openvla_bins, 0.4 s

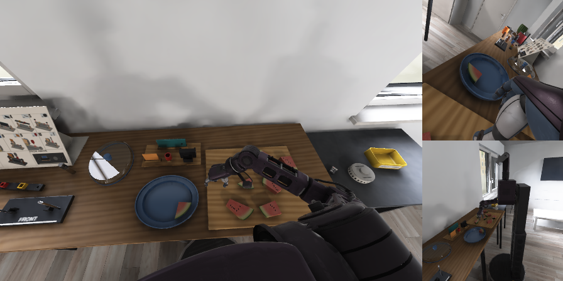R 18 179 613, -6 70 72, -100 -5 -3, 41, tips 13 2 104, 12 76 105, 5 36 62, -8 34 55, -18 33 50. Base. Head -18 53. Camera 699, 0 -60 -80

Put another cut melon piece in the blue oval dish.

206 113 139 175 92 86 129 128 128 128 128 128 128 128 128 128 128 128 128 128 128 128 128 128 128 128 128
